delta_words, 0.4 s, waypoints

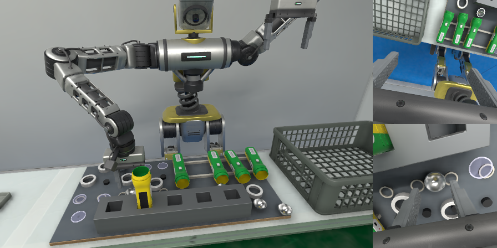R -186 452 511, 0 100 0, -99 0 -12, 47. L 297 68 671, 0 100 0, -99 0 -12, 110. Base. Camera 520, -1 44 90, 100 2 0

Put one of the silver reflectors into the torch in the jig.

R down 28 tipaway 0 B499500500
